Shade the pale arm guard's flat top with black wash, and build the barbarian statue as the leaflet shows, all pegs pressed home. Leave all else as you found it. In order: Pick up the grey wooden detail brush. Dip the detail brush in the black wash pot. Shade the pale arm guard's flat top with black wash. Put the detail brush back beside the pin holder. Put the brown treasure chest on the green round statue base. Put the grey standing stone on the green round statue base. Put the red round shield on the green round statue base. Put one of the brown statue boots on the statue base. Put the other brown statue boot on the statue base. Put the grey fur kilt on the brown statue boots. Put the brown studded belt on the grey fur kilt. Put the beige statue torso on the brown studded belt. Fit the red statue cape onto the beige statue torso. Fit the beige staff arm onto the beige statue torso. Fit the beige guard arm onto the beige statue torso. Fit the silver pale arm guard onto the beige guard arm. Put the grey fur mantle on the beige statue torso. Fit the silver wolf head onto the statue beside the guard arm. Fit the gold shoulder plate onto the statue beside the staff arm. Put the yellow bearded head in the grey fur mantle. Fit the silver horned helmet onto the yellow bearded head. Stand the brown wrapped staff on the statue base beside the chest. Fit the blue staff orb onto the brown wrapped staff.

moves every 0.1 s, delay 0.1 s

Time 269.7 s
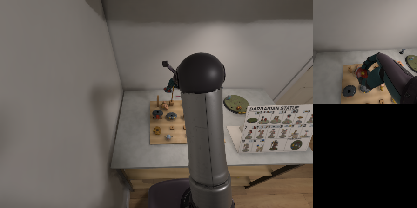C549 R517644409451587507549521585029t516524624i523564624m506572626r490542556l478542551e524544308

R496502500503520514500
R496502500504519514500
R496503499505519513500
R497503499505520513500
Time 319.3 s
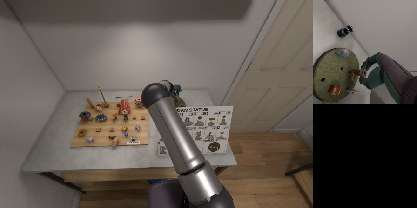C548 R542680434547588493517499598025t515525624i524564626m506567625r490543556l478542551e505583337

R502502499501502500500
R502502499
R501502499t504525492
R501502499
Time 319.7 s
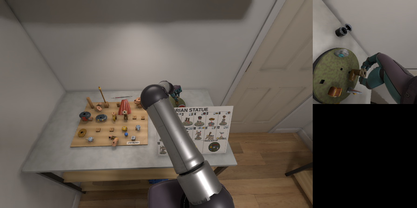C548 R543681434547588493519498598025t515525624i524564626m506567625r490543556l478542551e504584337

hold
R501501499
R501502498
R501504499
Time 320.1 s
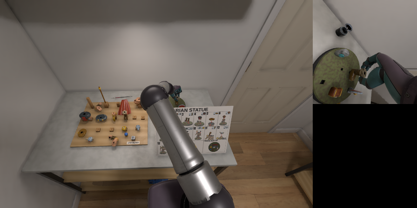C548 R543681434547588493519498598025t516525624i524564626m506567625r490543556l478542551e504585337

R501506499
R501499499
hold
Ri498487495m500491497
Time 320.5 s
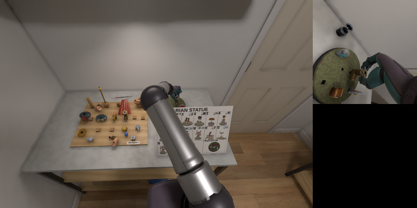C549 R537686431547588492520498598022t516527624i524564625m506565624r490543556l478542551e497589336

hold
hold
hold
R501496499
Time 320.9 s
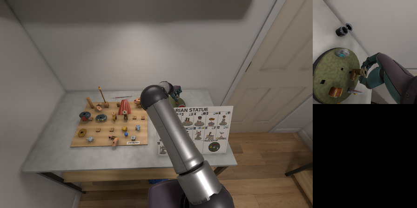C548 R543681434547588493519498598022t516528624i524564625m506565625r490543556l478542551e504585337

R501493499
R501492499
R501493499
hold
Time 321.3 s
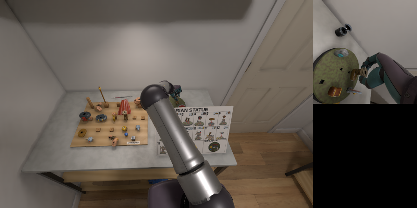C548 R543680434547588493519498598022t516528624i524564625m506565625r490543556l478542551e505583337

hold
hold
R501499499500500501500
R501501498500499504500
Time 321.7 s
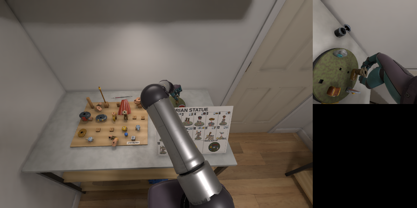C548 R543679434547588493519498598022t516528624i524564625m506565625r490543556l478542551e505583337

R501503497499497506500
R502504496499497508500
R501504497499497507500
R501503497499498505500
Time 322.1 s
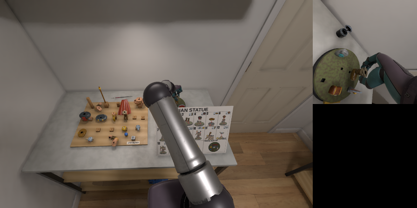C548 R543680433541591493516500599022t516528624i524564625m506565625r490543556l478542551e509580338

R500503498t501522493
R500502499
R501501499
R502501499
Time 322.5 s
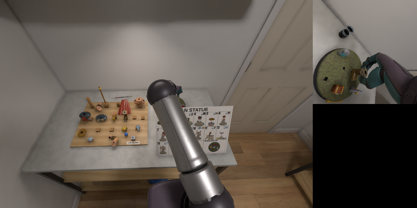C548 R542682433539592493515502599022t515528624i524563625m506565625r490543556l478542551e510580338

R501501499
R501502499
R501502499
R501504499
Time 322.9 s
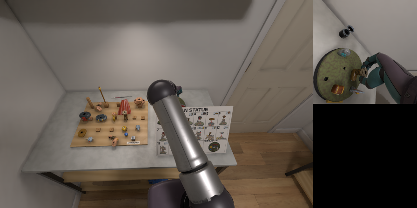C548 R542682433539592493515502599022t515528624i524563625m506565625r490543556l478542551e510580339

R501505499
R501499499
Rt504522492
hold
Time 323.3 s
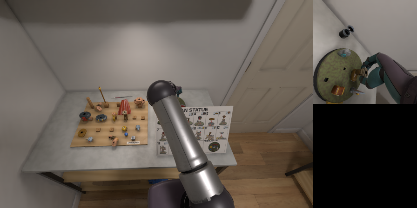C548 R542683433539592493515501599020t515528623i524563625m506565624r490543556l478542551e510580339

hold
Rt503521493i497486496m500492497
hold
hold
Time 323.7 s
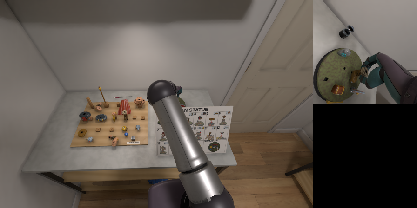C548 R542683433539592493515502599017t516530623i523563625m506563624r490543556l478542551e510580339

R501497499t502514496i498489497m500496499
R501494499
R501492499
R501492499
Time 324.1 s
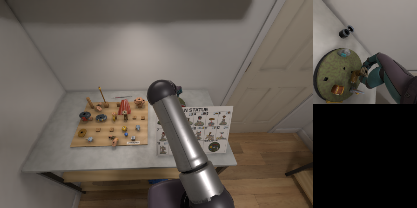C548 R542682433539592493515502599018t516530623i523563625m506563624r490543556l478542551e511579338

R501494499
hold
hold
hold
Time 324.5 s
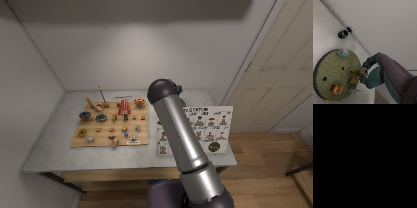C548 R542680433539592493515502599018t516530623i523562625m506563624r490543556l478542551e511579338

R501499499502499501500
R502500499504498502500
R504502499508496504500
R506504498511495505500
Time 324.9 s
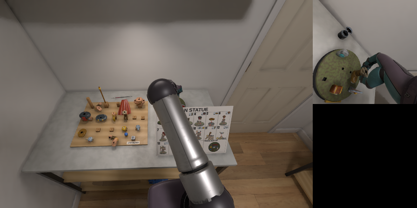C548 R543680433537593497513498599018t516530623i523562625m506563624r490543556l478542551e510578337

R505504498511494505500
R504503498509495505500
R503502499506497503500
R503501499504498502500
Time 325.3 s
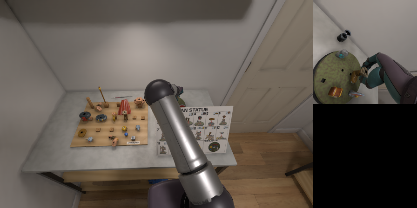C548 R543682434532594508508489599018t516530623i523562625m506563624r490543556l478542551e508578337

hold
hold
hold
hold
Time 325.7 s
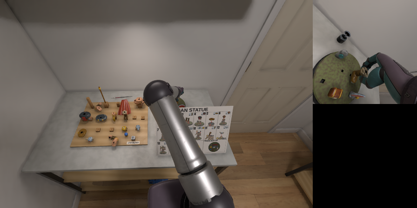C548 R544682434531594511507486599018t516530623i523562625m506563624r490543556l478542551e507579336

hold
R500501499
R500502499500499500500
Rt501515496
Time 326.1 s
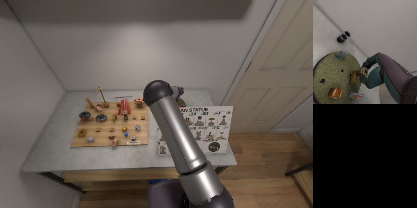C548 R544683434531594511507486599018t516530623i523562625m506563624r490543556l478542551e507579337

R501501499
R501501499
R501502499
hold
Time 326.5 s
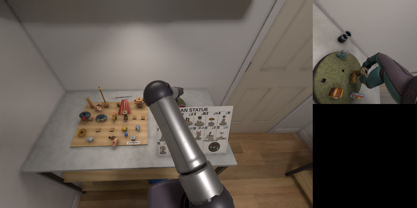C548 R544683434531594511506486599018t515530623i523562625m506563625r490543556l478542551e507579337

R501501499
R501501499
R501501499
R501501499
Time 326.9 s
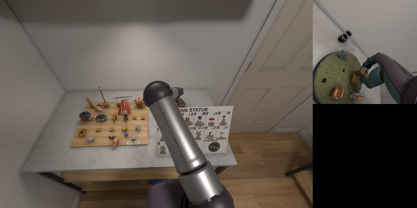C548 R544684434531594511506486599018t515530623i523562625m506563625r490543556l478542551e507580337

R501502499
R501504499
R501505499
R501504499
